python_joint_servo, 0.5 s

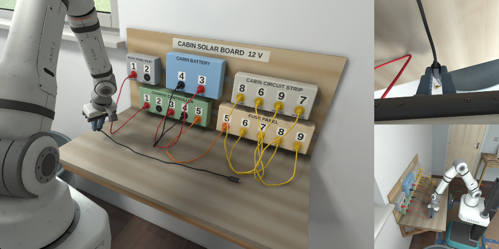R joints -29 30 125 68 21 -115, 442 299 65, 6 42 -91, -99 16 1, 15. Torso joints 543. Camera -70 -435 547, 75 47 -48, 55 -83 6
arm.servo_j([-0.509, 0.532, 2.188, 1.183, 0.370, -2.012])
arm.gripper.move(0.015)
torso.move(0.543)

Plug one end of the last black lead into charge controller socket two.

arm.servo_j([-0.652, 0.348, 2.220, 0.822, 0.273, -1.247])
arm.gripper.move(0.000)
